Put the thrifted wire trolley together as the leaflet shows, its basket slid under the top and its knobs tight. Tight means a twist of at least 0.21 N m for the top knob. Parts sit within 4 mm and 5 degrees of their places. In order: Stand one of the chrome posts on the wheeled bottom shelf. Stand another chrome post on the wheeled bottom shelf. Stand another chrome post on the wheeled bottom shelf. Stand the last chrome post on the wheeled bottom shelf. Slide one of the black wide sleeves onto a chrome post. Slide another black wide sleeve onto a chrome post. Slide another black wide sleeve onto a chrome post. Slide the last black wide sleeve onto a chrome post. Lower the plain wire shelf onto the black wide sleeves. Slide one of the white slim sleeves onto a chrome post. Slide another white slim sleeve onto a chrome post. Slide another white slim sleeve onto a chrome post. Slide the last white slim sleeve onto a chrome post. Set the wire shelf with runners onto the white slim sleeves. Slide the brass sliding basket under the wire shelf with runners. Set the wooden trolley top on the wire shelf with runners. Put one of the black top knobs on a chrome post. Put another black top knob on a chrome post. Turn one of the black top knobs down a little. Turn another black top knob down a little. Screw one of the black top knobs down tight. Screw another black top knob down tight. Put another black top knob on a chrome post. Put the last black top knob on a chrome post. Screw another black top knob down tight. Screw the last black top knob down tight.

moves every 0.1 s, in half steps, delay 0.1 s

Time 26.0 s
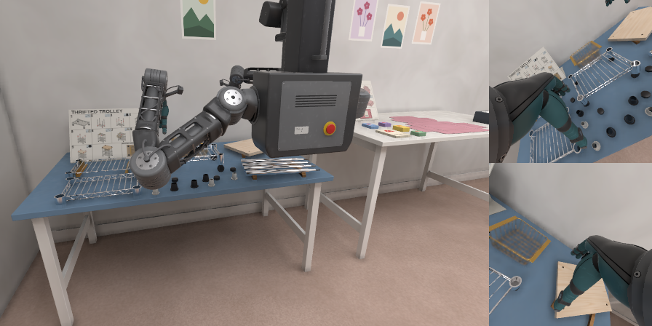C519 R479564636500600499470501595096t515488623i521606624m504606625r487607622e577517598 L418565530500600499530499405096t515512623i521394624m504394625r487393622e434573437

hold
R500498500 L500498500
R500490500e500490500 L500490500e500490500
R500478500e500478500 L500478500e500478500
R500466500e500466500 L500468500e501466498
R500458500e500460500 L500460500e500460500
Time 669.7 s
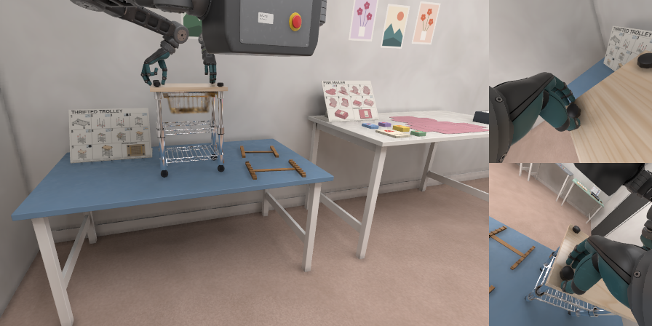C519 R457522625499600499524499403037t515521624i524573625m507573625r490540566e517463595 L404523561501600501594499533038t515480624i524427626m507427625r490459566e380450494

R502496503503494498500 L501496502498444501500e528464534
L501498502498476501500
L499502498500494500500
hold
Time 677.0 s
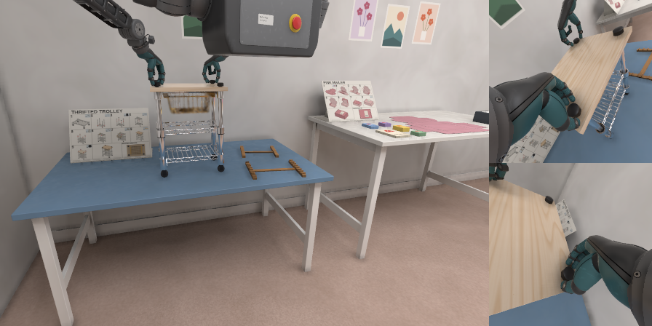C519 R457522625500600500405500530036t515521624i524572625m506572625r490540566e563440603 L404523561500600500475500403037t515479624i524427626m507427625r490460566e373440458

R501502502500434500500e514590510 L498500501500434500500e493542497
R501500502500430500500e500590507 L498500501500432500500e493548504
R501500502500428500500e484584501 L496498501502424499500e496548515
R500502500500418500500 L497500499500408500500
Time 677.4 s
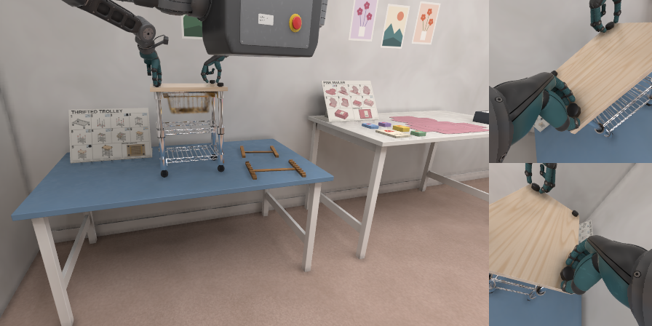C519 R457522625500600500401500486036t515521624i524572625m506572625r490540566e565455605 L405523561501600499520499402037t515479624i524427626m507427625r490460566e371447457

R500500500498418501500 L500500500500392500500
R498498501498444501500 L502500503500384500500
R501500502500476500500 L503502501499380498500e522504613
L503502501497380499500e531498619
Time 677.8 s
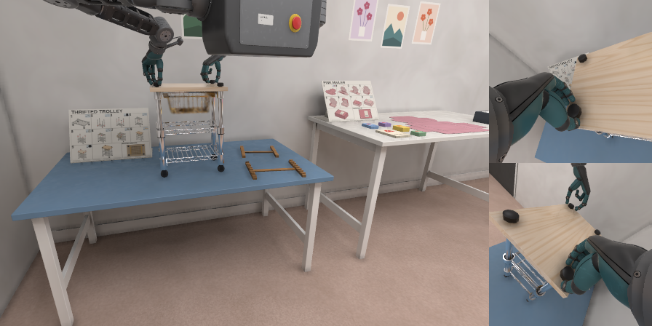C519 R457522625499600500417499444036t515521624i524572625m506572625r490540566e557465605 L404523561501600501581500441037t515479624i524427626m507427625r490460566e372452470

L502500499496378501500e537504613
R498496501 L503498501496378498500e542496602
L504506499496382498500e546474590
L503502498494398499500e546448573
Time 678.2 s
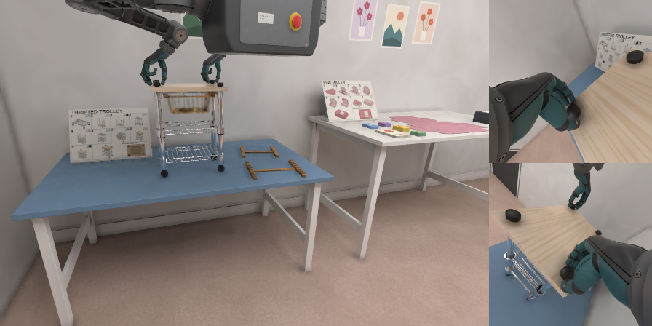C519 R457522625500600500418500443036t515521624i524572625m506572625r490540566e556464605 L404523561501600501598499520037t515479624i524427626m507427625r490460566e379453491

L500496500496420501500e538450554
L499498503497454499500
L500498500500482500500
Le504492502
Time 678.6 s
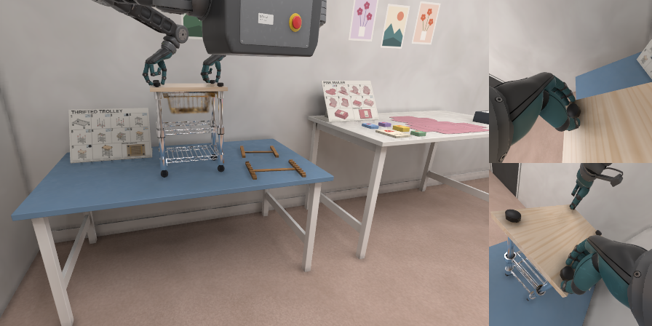C519 R457522625500600500418500443036t515521624i524572625m506572625r490540566e556465605 L404523561500600500578500562037t515479624i524427626m507427625r490460566e386445502

L500500500500500500500
hold
hold
hold
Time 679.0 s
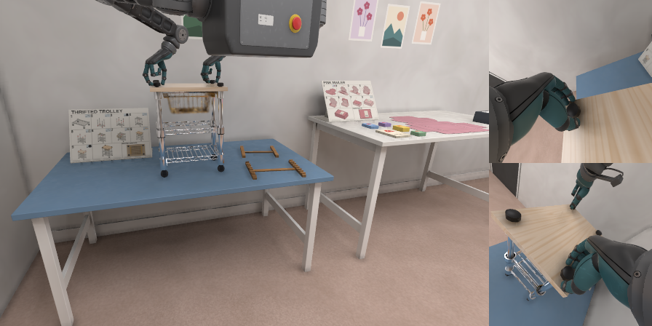C519 R457522625500600500417500444036t515521624i524572625m506572625r490540566e556465605 L404523561500600500578500563037t515479624i524427626m507427625r490460566e386444502

R500500500500502500500t500504500i500496500m500495500
hold
R500500500500502500500t500504500i500496500m500495500
R500500500500502500500t500503500i500496500m500495500
R500500500500504500500t500503500i500496500m500495500
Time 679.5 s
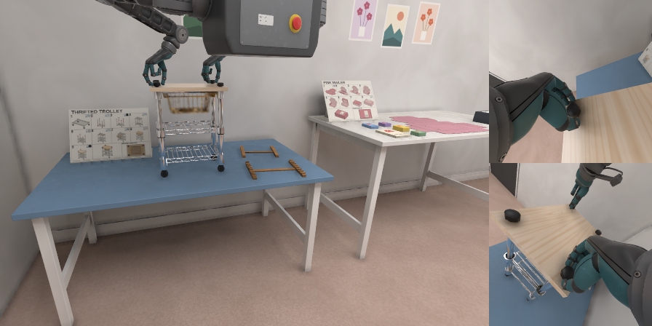C519 R457522625500600500417500444028t515525624i524568625m506567625r490540566e557465605 L404523561500600500578500562037t515479624i524427626m507427625r490460566e386444502

Rt500499500i500496500m500495500
Ri500495500m500500499
R500500500500504500500t500505499i499499500m500497499
R501500502500516500500t501517496i499495498m500492497r500500498
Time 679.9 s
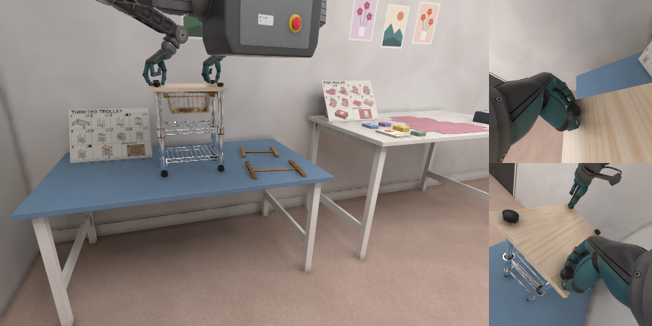C519 R457522625500600500416500446026t515524624i524564626m506565625r490540566e557465605 L404523561500600500578500562037t515479624i524427626m507427625r490460566e386444502

R501500502500530500500t502526492i498491496m500488495r500500497
R500500500502552499500t502520494i499491497m499490496
R500500500502572499500t502519495r500500497e543460500
R500500500501580502500r500500497
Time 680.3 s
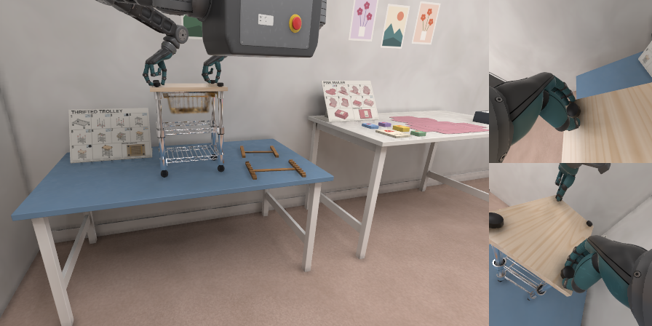C519 R457522625501600500405501470022t515527624i524564625m506563625r490540563e562464605 L404523561500600500578500562037t515479624i524427626m507427625r490460566e386444502

R500500500501576502500t503522493i498490497m500489495 L500500500
R500500500500572500500t503525492i498488497m500487495r500500497e515456497
R498500501500570500500t504527490i497487496e499452498
R498500501501570502500r500501497
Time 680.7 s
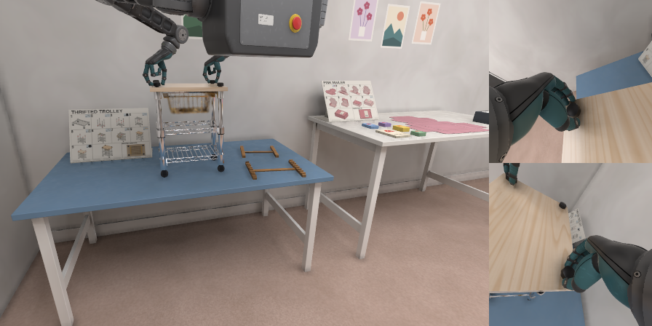C519 R457522625501600500402500520021t515527624i524564625m506563625r490541560e568455605 L404523561500600500578500562037t515479624i524427626m507427625r490460566e386444502

R498500501501572502500e486478500
R498498501501580502500m500487494r500501498
R498498501501590502500e461490502
R498498501501598502500
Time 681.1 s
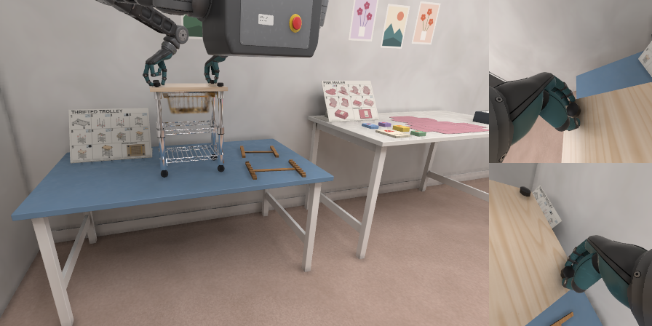C519 R457522625500600500425500566021t515527624i523564625m506563625r490542557e565449604 L405523561500600500578500562037t515479624i524427626m507427625r490460566e386444502

R498498501500600500500r500501499
R496498501500602500500e415504499
R496496501500602500500
R496496501500604500500e408504489
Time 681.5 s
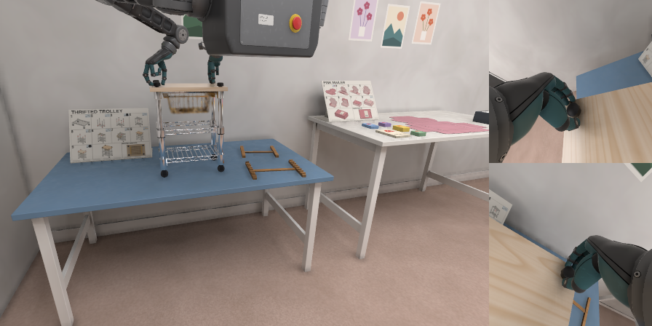C519 R457523625500600500483500599021t515527624i523564625m506563625r490543556e553449605 L405523561500600500578500562037t515479624i524427626m507427625r490460566e386444502

R498496501500602500500
R497496499502590499500
R497496499502574499500
R497496499500562500500
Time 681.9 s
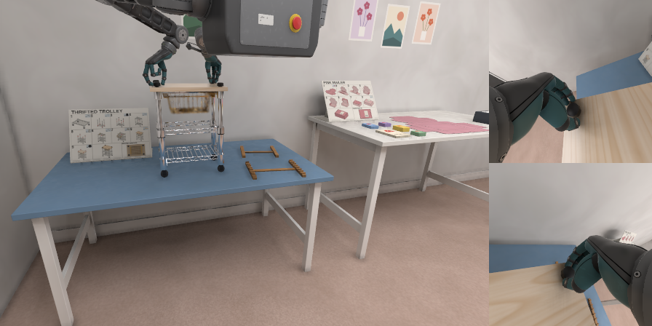C519 R457523625500600501546500589021t514527624i523564625m506563625r490543556e536452603 L404523561500600500578500562037t515479624i524427626m507427625r490460566e386444502

R498496501499556498500e451512485
R498498501499556498500e452500482
R498498501500556500500e451486480
R499496498500548500500e463480481
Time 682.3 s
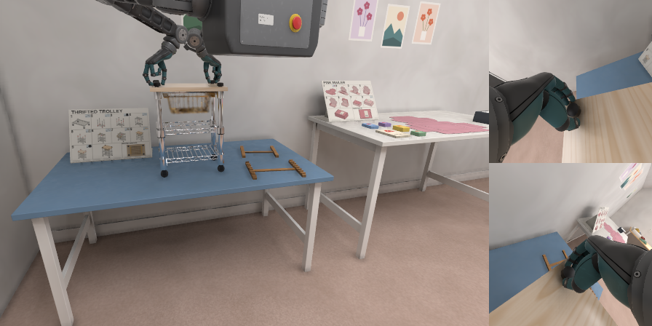C519 R457523625500600501577499564021t514527624i523564625m506563625r490543556e527455600 L404523561500600500578500562037t515479624i524427626m507427625r490460566e386444502

R500496500500538500500
R498496501500524500500
hold
hold
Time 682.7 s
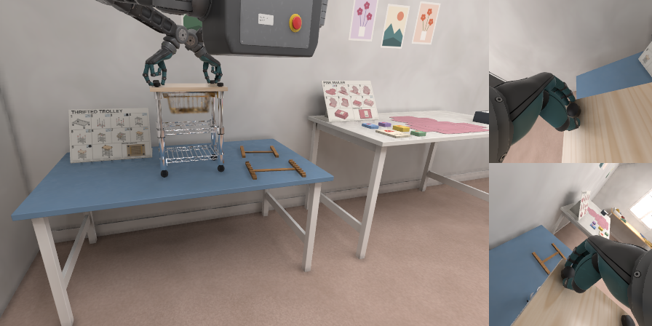C519 R457523625500600501589499545021t513528624i523564625m506564625r490543556e521453597 L405523561500600500578500562037t515479624i524427626m507427625r490460566e386444502

hold
Rt507527491
hold
R498494501
R497492502
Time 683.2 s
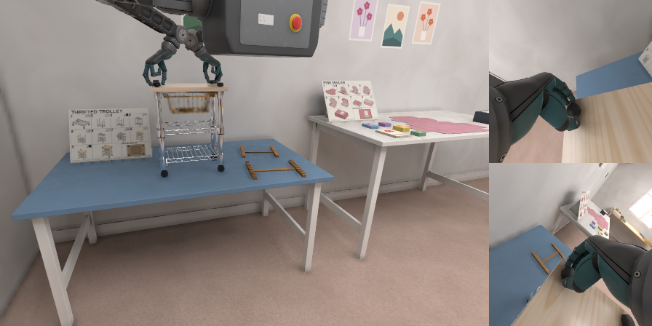C519 R457523625500600501589499545021t514528624i523564625m506563625r490543556e520453597 L405523561500600500578500562037t515479624i524427626m507427625r490460566e386444502

hold
hold
R498494501
hold
R498498501
hold
hold
R498498501
R498500501
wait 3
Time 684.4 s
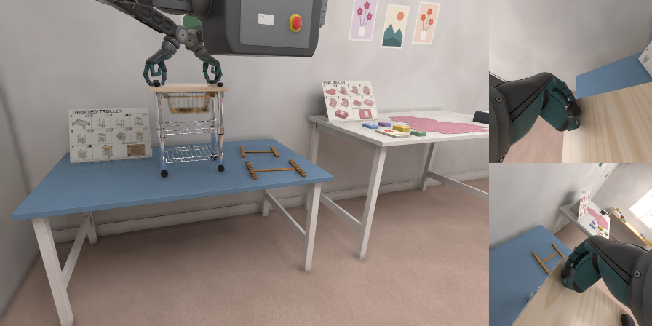C519 R457523625500600501589499545021t515528624i523564625m506564625r490543556e520453597 L405523561500600500578500562037t515479624i524427626m507427625r490460566e386444502

R498496501500498500500t505519494i499490497m499490496 L498500501500502500500t500495500i499507500m500505500
R498492501t501506499i500497499m500497499 L498500501500504500500
R498492501500492500500t500499500i500501500m500501500 L498498501500504500500t500495500i500507499
R498494501500482500500t500497500i499503500m501503500 L500498500500506500500t500496500i500507499m500505500
R498496501500446500500t500495500i499505500m500506500 L500498500500516500500t500501500i500502500
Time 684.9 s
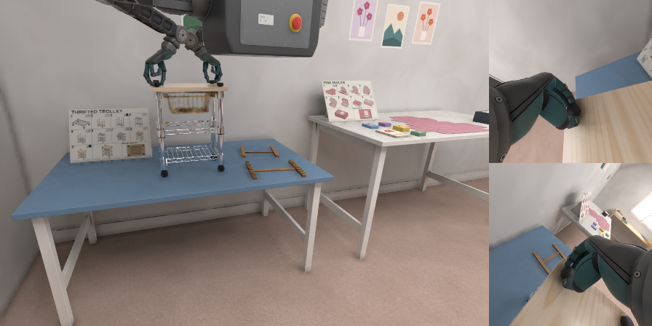C519 R457522625500600501588500548025t514526624i524566626m506566626r490543556e521453597 L404523561500600500579500561027t515475625i524433626m507432625r490460566e386444502

R498498501498408501500t501493500i499507500m500507499r500498505e563462523 L500500500500534500500t500501500i500501500m500505500
R502502499497384499500t501496500i500505500m500506499r500497506 L498500501503568501500m500505500
R503502501499380498500m500503499r500498507 L498500501503598501500t500495499i500504499m500501499e477472451
R502502499500380500500i501500500m500500499r500500505 L498500501503616501500t501488497i499507498m500503498r500500498
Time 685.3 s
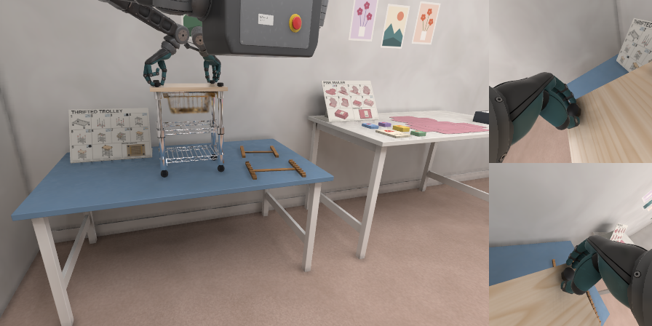C519 R457522625500600500542500591038t515521624i523573626m506574625r490540561e531447601 L404523561501600500595499532026t515476625i524434626m506436626r490460566e384442499

R500500500500380500500t500501500m500499500r500500504e605482517 L501498502501620502500t501482495i499509497m499506497r500500497e467476418
R501502502500380500500 L501498502501620502500t501482495i498509497m499507497
R500502500497382499500e597498505 L500498500501618502500r500500497e466494395
R501502502497394499500e579494500 L498498501503606501500i498510497m500508497r500500497
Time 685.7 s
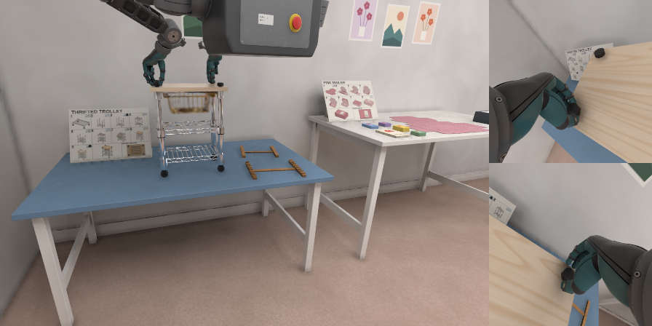C519 R456522625501600501461499592037t515521624i524573626m506573625r490540566e551444604 L404523561501600499588499452022t515473624i524435625m506436625r490460563e378438483

R501500502498406501500e553486496 L498496501503594501500
R501502502498416501500 L498496501503584501500r500499497
R501500502498426501500 L500496500503574501500e494500444
R499502503497434499500 L500496500500568500500e501486466
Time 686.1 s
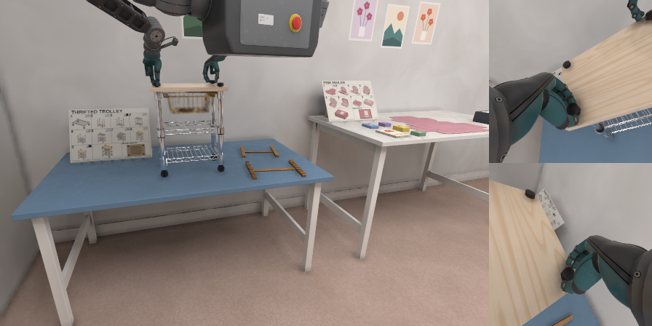C519 R457522625500600501414500550036t515521624i524573626m506573625r490540566e563442604 L404523561500600500541500409022t515473624i524435625m506436625r490459559e373439466

R499502503497436499500 L500496500500564500500t501485496r500499498
R501502502500438500500e511554505 L500498500500562500500e506478487
R500500500500440500500e509572506 L500498500502558499500t501486496m500507497r500499498
R502502499500442500500e501574504 L500496500500556500500t500487497i499509498r500499498e501494494
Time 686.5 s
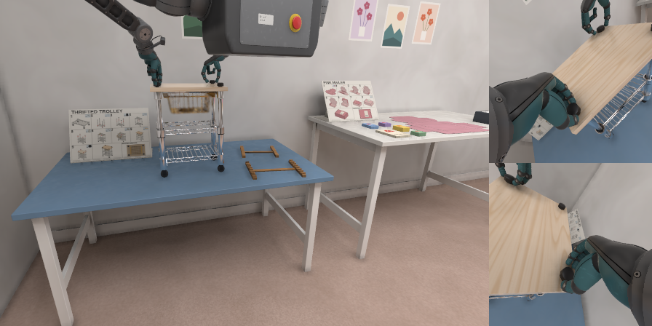C519 R457522625500600501401500510036t515521624i524573626m506573625r490540566e565447604 L404523561500600500499500400022t515473624i524435625m506436625r490458557e374436460

R501500502498444501500e489566502 L500496500500556500500t500489498m500506498r500499499e492526488
R501500502500444500500e481560501 L500496500500556500500t501487497m500507497e488552489
R500500500500452500500 L500496500501560502500t501489498i499508498m500505498
R499500498500460500500 L499498498503564501500
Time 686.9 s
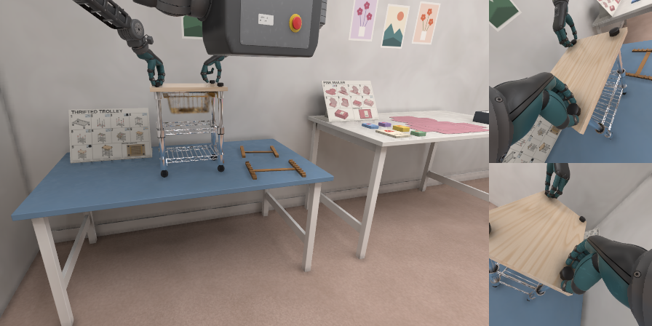C519 R457522625500600500404500472036t515521624i524573626m506573625r490540566e564461605 L404523561500600499462500408023t515473624i524435626m506436625r490457556e373439459

R500500500500466500500 L500496500502568499500
R500500500500472500500 L500496500502574499500t500489497m500506498
R499500498500484500500 L500498500501590502500t500490497e502524554
R500500500 L502498499501604502500
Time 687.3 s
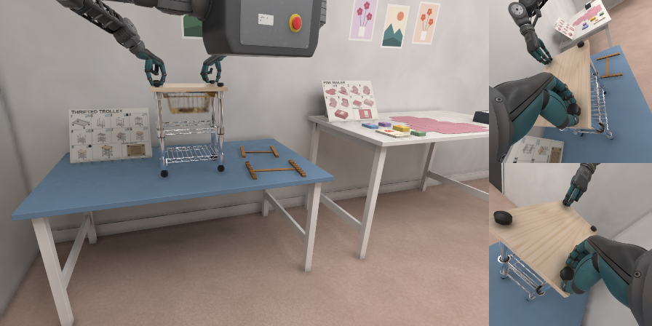C519 R457522625499600500412500452036t515521624i524573626m506573625r490540566e559465605 L404523561500600500423500436023t515473624i524434626m506435625r490457556e372448462

L502498499501614502500
L501498497502618499500t501488497i499509497m500507497e522514598
L499498498500622500500t501486496i499510497m500507497
L499498498501622502500t502487497i499508498e538500604
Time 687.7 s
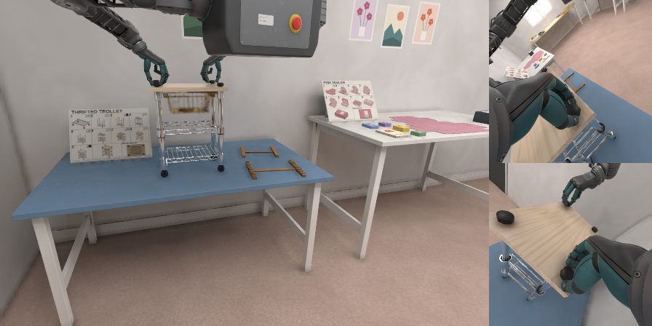C519 R457522625500600500413500451036t515521624i524573626m506573625r490540566e559465605 L405523561501600501400501509023t514473624i524435626m506436625r490457556e374453479

L501500497501622502500t502489498i498507498m500506498
L501498497502622503500t502488497i498508498e542490580
L499500498501620504500t501489497i499507498
L499500498501616504500t501486497i499508498e533482550
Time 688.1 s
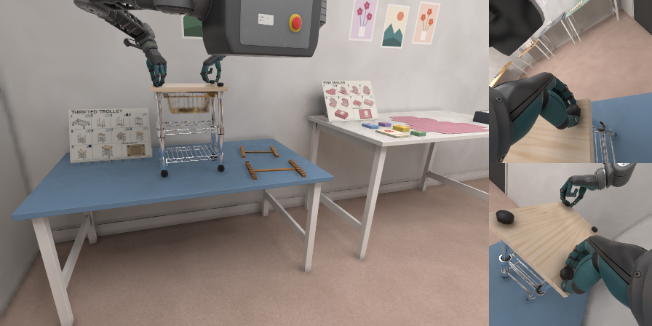C519 R457522625500600500413500451036t515521624i524573626m506573625r490540566e559465605 L405523561501600501441500580023t515474625i524436626m506436625r490457556e382453497

L499500498499604503500t501488497i499507498m501504498
L500500500500584500500e518480524
L500500500500550500500t501487497m500505498
Lt501488497m500504498
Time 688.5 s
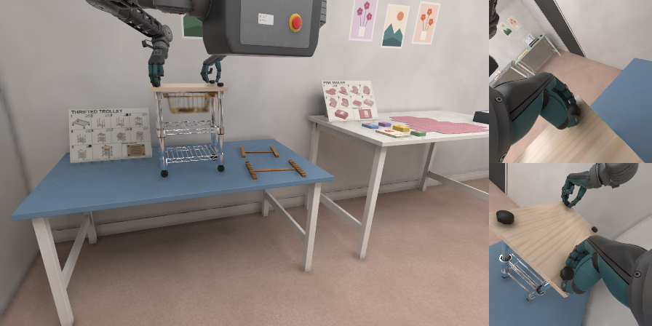C519 R457522625500600500413500451036t515521624i524573626m506573625r490540566e559465605 L405523561501600500502500600023t515474624i524436626m507436625r490457556e387450505

hold
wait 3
R500502500
R500504500
hold
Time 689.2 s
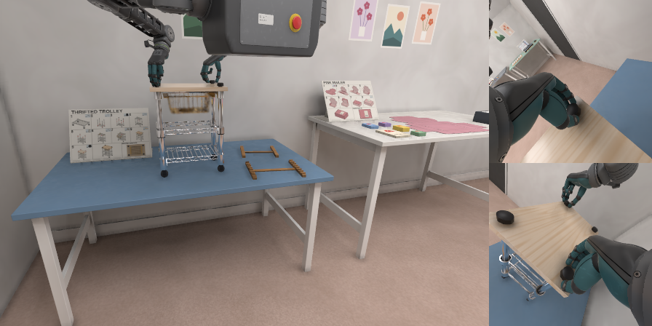C519 R457522625500600500413500451036t515521624i524573626m506573625r490540566e559465605 L405523561501600500506500600023t515474624i524436626m506436625r490457556e387449505

hold
R500500500
hold
Rt500504500i500494500m500495500
hold
R500500500500502500500t500504500i500494500m500495500
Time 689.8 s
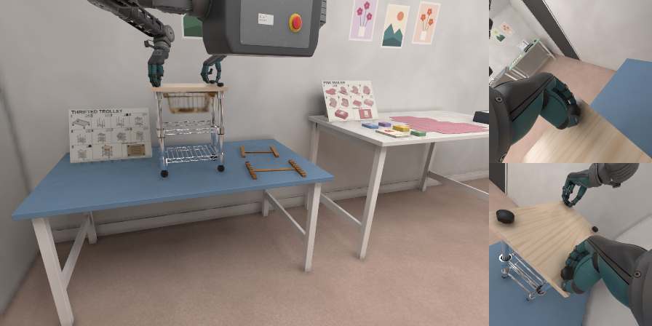C519 R457522625500600500413500451032t515523624i524570626m506570625r490540566e559465605 L405523561501600500506500600023t515474624i524436626m506436625r490457556e388449505

Rt500504500i500494500m500495500
R500500500500502500500i500494500m500495500
R500500500500502500500t500499500i500499500m500495500
R500500500t500504499i499496499m500498499
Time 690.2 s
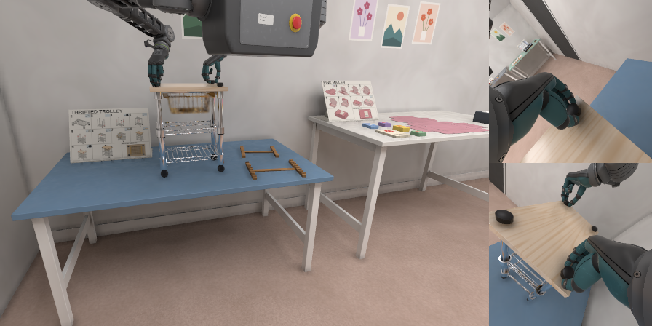C519 R457522625500600500412500452025t515525625i525565626m506565626r490540566e559465605 L404523561501600500506500600023t515474624i524436626m506436625r490457556e387449505

R500500500500504500500t501516496i498491497m500494497r500501498
R500500500500506500500t502526492i498486495m499490495r500500497
R500500500500516500500t502521494i498489497m499492497
R500498500500528500500i498489497m499492497r500500497
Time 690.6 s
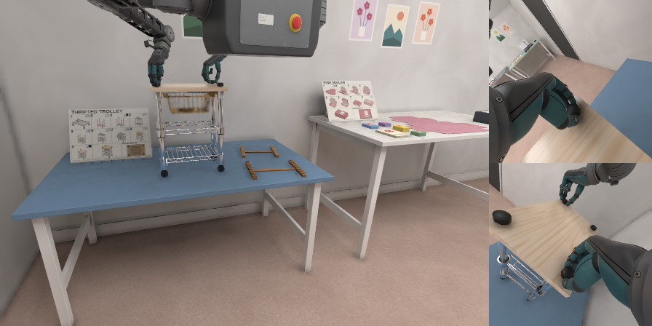C519 R457522625500600500411500455022t514527624i524563625m506564625r490540563e560465605 L405523561501600500506500600023t515474624i524436626m506436625r490457556e388449505

R500498500500542500500m500492497r500500497
R498498501500550500500e531476499
R499498503500554500500t506523493i498488496m500490496r500500497
R499498503503556501500t507526492i498487496m500489496
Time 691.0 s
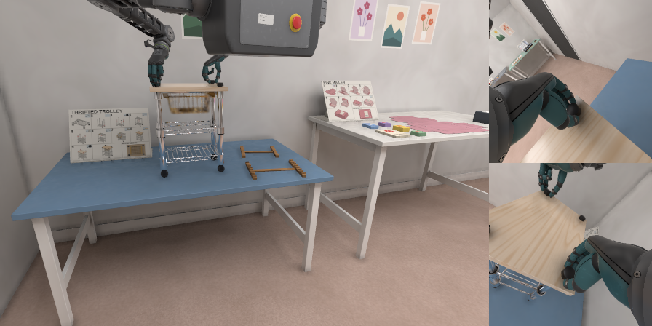C519 R457522625500600500401500483022t512527624i524563626m506564625r490540560e565463605 L405523561501600500506500600023t515474624i524436626m506436625r490457556e387449505

R499498503503556501500t508528490i497486495m499488495r500501497
R499498503501554502500m499487495
R499498503500544500500t509528490e504478499
R499498503500530500500t510528490i497486495r500501499
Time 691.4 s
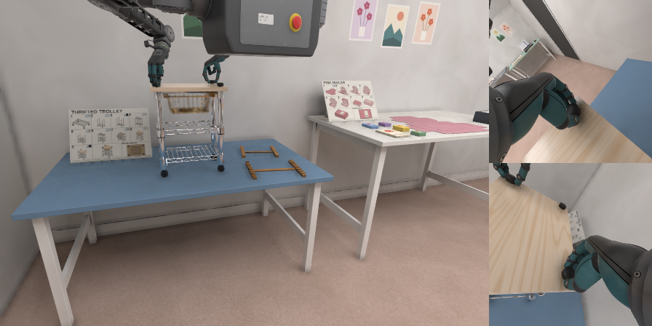C519 R457523625499600500402499519021t511528624i524562625m506564625r490541557e568458604 L405523561501600500506500600023t515474624i524436626m506436625r490457556e388449505

R499498503500522500500
R501500502500494500500
Rt512528489r499501499
hold
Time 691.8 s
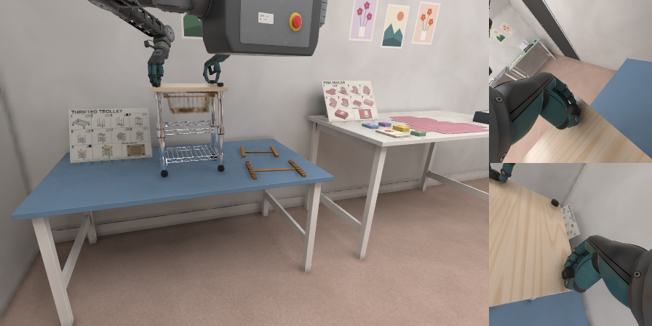C519 R457522625499600500403499524021t511528624i524562625m506564625r490542556e569456604 L405523561501600500506500600023t515474624i524436626m506436625r490457556e388449505

hold
hold
R498498501499506498500
R499496503499514498500t511528490
R499496503499518498500
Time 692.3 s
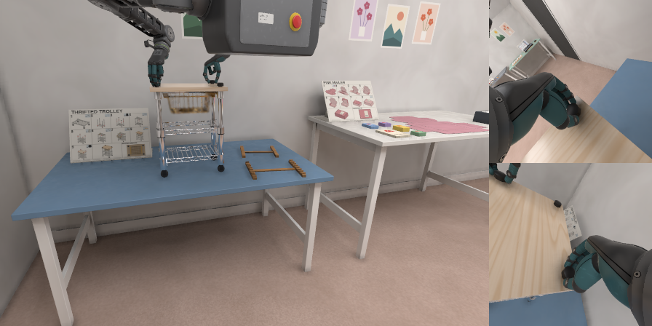C519 R457523625499600500403499524021t512528624i524562625m506564625r489543556e569456604 L405523561501600500506500600023t515474624i524436626m506436625r490457556e388449505

R499496503500518500500
hold
Rt513529489
hold
